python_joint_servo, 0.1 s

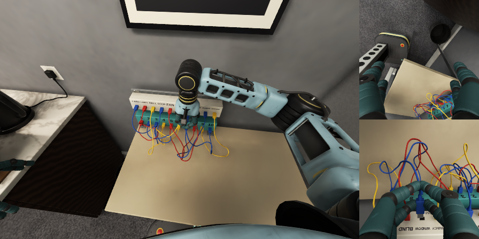R joints 74 33 -72 104 76 -102 -3, 455 -96 1016, 4 -2 -100, 33 94 -1, 0, tips 19 -3 130, 19 6 132, -19 14 131, -19 -11 131. L joints 74 114 -80 120 109 -79 -167, 303 440 1020, 5 -26 -96, 99 16 1, 112, tips 19 66 131, 19 -66 131, -19 -66 131, -19 66 131. Torso joints 751. Base. Camera 128 -10 1446, 63 -11 -77, -17 -99 0
right.servo_j([1.292, 0.568, -1.262, 1.814, 1.334, -1.779, -0.050])
right.gripper.move(0.000)
right.move_thumb(0.019, -0.003, 0.130)
right.move_index(0.019, 0.006, 0.132)
right.move_middle(-0.019, 0.014, 0.131)
right.move_ring(-0.019, -0.011, 0.131)
left.servo_j([1.291, 1.998, -1.388, 2.089, 1.896, -1.380, -2.919])
left.gripper.move(0.112)
left.move_thumb(0.019, 0.066, 0.131)
left.move_index(0.019, -0.066, 0.131)
left.move_middle(-0.019, -0.066, 0.131)
left.move_ring(-0.019, 0.066, 0.131)
torso.move(0.751)
base.move(0.000, 0.000, 0.000)

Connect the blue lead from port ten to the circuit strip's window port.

right.servo_j([1.273, 0.543, -1.288, 1.697, 1.282, -1.711, -0.180])
right.move_thumb(0.019, 0.023, 0.112)
right.move_index(0.019, -0.035, 0.098)
right.move_middle(-0.019, -0.024, 0.105)
right.move_ring(-0.019, 0.027, 0.103)
left.servo_j([1.292, 1.998, -1.387, 2.090, 1.897, -1.380, -2.919])
